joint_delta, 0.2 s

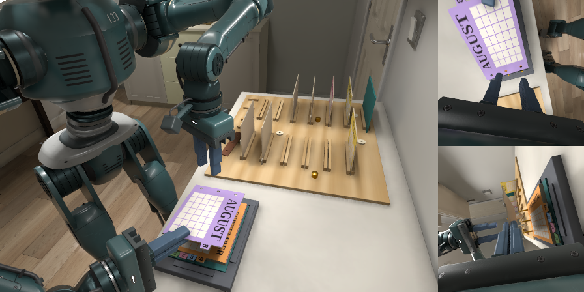R joints 77 53 -117 87 25 50 -51, 477 -129 95, 18 98 -6, 3 -7 -100, 2. L joints 103 14 -103 94 -78 79 157, 434 1 154, 0 -1 -100, -98 18 0, 32. Torso joints 423. Base. Camera 768 -346 521, -54 62 -56, 78 63 -6

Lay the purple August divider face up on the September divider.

R492498505508505488490498 B500500500
